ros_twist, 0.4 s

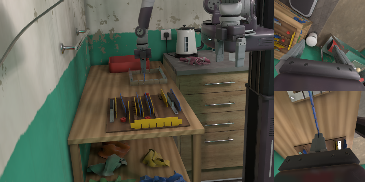R 435 -285 128, 0 1 -100, -100 5 0, 2. L 187 433 317, -1 0 -100, -35 94 0, 94. Base. Camera 560 1507 571, -4 -95 -30, -100 6 -6

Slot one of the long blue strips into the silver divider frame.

right_twist: {linear: {x: 0.035, y: -0.242, z: -0.001}, angular: {x: 0.01, y: -0.02, z: 0.06}}
right_gripper: {position: 0.000}
left_twist: {linear: {x: 0.000, y: -0.001, z: 0.000}, angular: {x: 0.00, y: 0.00, z: 0.00}}
left_gripper: {position: 0.094}
cmd_vel: {linear: {x: 0.000, y: 0.000}, angular: {z: 0.000}}
